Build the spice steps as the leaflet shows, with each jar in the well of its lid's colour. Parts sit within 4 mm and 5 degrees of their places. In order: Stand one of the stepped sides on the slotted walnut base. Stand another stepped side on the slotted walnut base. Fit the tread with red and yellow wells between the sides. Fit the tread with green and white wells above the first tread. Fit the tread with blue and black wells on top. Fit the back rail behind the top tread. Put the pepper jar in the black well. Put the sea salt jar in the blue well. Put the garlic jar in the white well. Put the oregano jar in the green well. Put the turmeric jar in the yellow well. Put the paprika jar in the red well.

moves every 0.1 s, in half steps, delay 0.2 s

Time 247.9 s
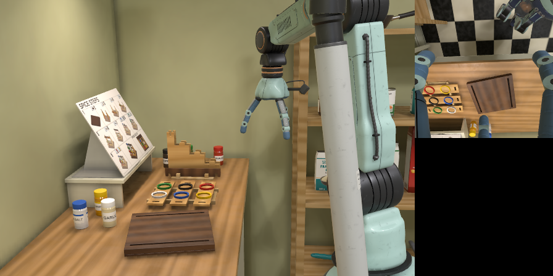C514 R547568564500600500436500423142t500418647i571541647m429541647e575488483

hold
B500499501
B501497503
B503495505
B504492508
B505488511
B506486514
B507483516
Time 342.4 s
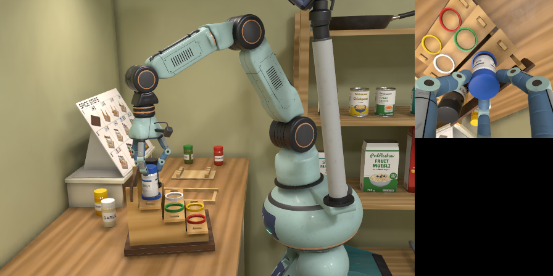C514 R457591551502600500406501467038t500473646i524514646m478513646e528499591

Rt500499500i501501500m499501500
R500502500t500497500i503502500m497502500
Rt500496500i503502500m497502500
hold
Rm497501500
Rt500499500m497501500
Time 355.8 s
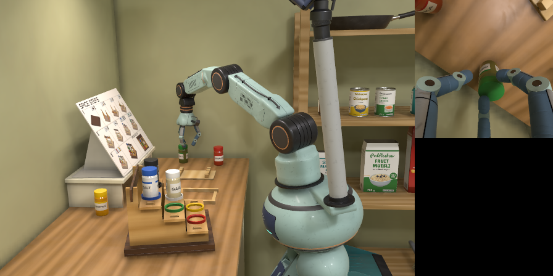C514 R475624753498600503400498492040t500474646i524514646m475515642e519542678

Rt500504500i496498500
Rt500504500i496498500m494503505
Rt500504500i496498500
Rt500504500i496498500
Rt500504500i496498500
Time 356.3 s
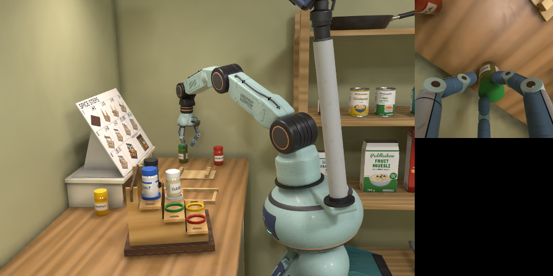C514 R475625753498600503400498492032t500480646i518511646m473516641e519542678

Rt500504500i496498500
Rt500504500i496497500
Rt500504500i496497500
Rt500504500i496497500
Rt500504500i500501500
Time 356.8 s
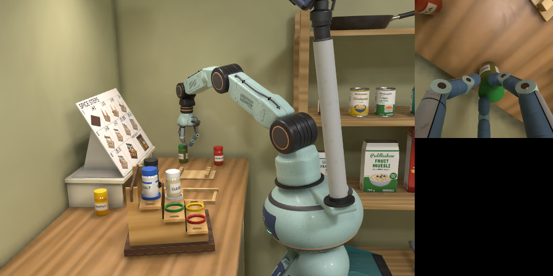C514 R475625753498600503400498492024t500486646i513508647m473516641e519542678

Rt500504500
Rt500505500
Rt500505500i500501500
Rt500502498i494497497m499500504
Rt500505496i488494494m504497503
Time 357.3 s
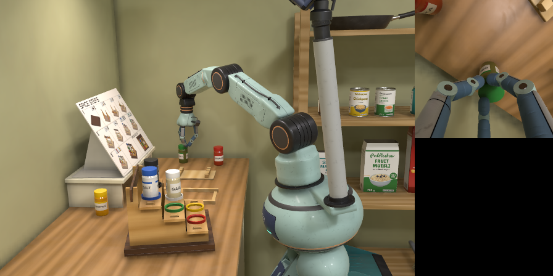C514 R475625753498600503400498492019t500493647i512507647m473516641e519542678

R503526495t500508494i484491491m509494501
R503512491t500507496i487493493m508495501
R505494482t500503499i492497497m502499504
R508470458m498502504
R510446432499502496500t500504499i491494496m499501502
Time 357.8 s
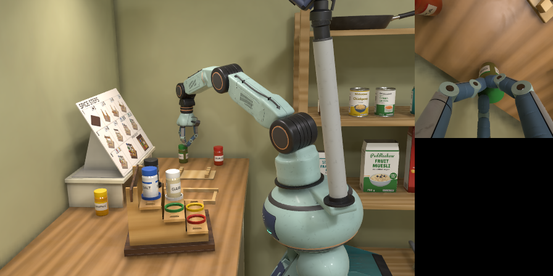C514 R476625752499600502400499492008t500497644i508504645m479511641e519542678

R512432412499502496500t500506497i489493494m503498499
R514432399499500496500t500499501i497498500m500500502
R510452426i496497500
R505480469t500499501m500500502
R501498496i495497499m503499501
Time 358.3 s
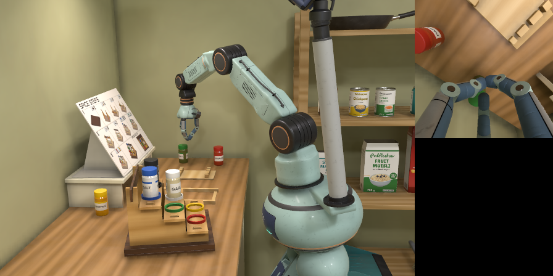C514 R478613736501600501400501493008t500497645i508505646m479512644e522520663

Rm504498500
Rt500502500m504498500
Rm504497500
R498502507501502502500t500485499i510506498m501499500
R493508525501506504500t500476500i520512498m490506500
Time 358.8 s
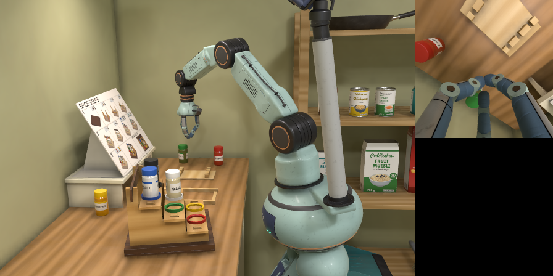C514 R479608729502600500400502493009t500494647i508504648m481511646e523517659

R485514547500510508500t500474499i524515499m484510500
R478520570500518515500t500480500
R475524581502522518500
R475522579502520518500t500495500
R478518570501518516500
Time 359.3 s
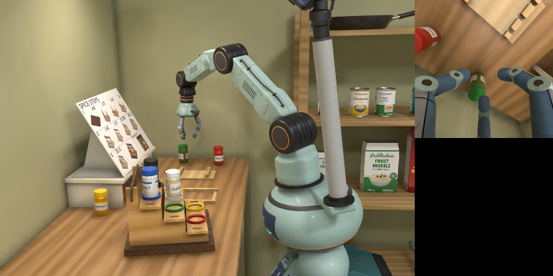C514 R476611738496600501400496501052t500467647i529517647m470518647e522524666

R481514552500514513500m499500500
R489510533500508508500
R496504514
hold
hold
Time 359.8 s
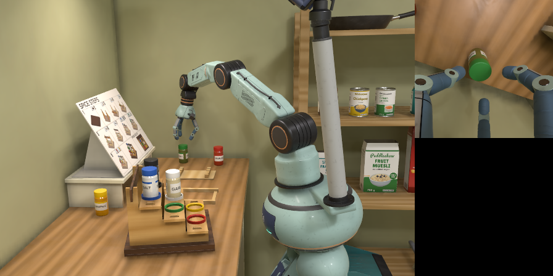C514 R470615754484599502402484515061t500462647i533519647m467519647e522539678

hold
R499518503500502500500t500505500i495497500m504497500
R499538503
R501546502t500505500i495497500m504498500
R500546500t500505500i495497500m505498500
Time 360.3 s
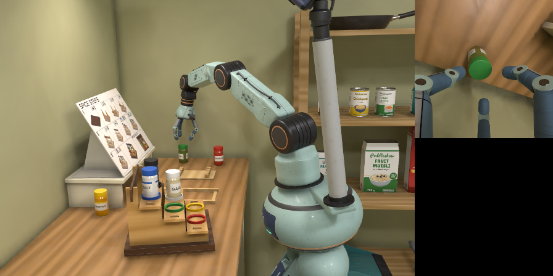C514 R470617755483599503403483516059t500463647i532519647m467519647e522539679

R500538500t500505500i495497500m504498500
R500524500t500505500i495497500m504497500
R500514500t500500499i495497500m504497500
Rt500499500i500500499m504497500
Rt500505499i494496497m506497498
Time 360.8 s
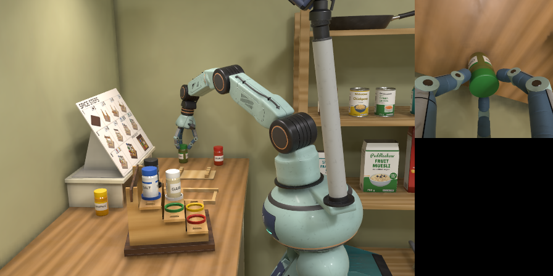C514 R470627755483599503403483516044t500470647i525515647m474515647e521543680

Rt500511497i487492494m512494495
Rt500515495i482490492m517491492
Ri482490492
hold
hold
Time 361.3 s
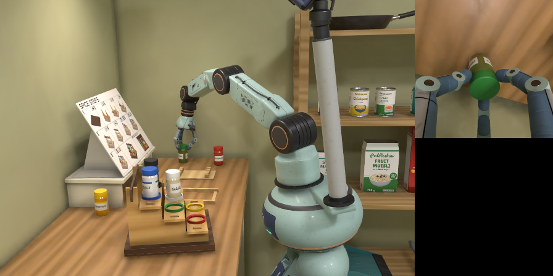C514 R470628755483599503403483516039t500472646i524513646m476514646e521543680

R501482496
R500464485
R498446461500498500500
R496438434500496500500
R497432411500496500500
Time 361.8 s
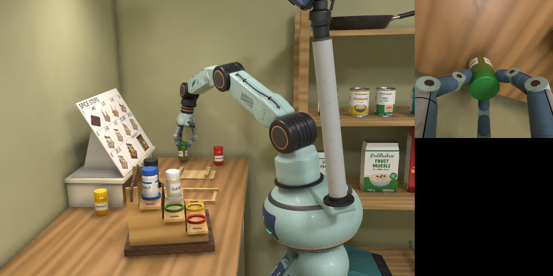C514 R470625754483599503403483516039t500472646i523513646m476514646e521540678

R501432397500496500500
R505438389500496500500
R508444386499496498500i482491493m515491493
R510450386497496499500
R512456383497496499500
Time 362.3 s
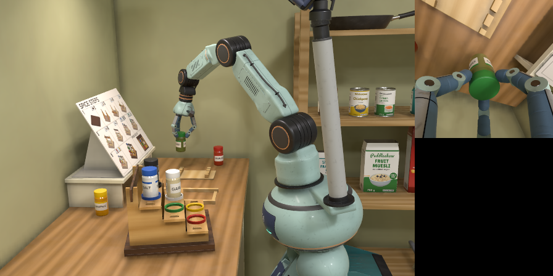C514 R470606727482598503402482512039t500472646i523513646m476514646e524515658

R517464381497496499500
R519468381
R520474378497498499500
R522478378499496498500
R524482377
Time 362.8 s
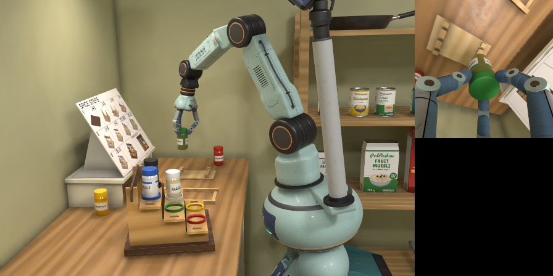C514 R474595694483598503402482510039t500472646i523514646m476513646e534498634

R525486379497498499500
R526490376497496499500
R526492376
R526494376497498499500
R524496377497498499500
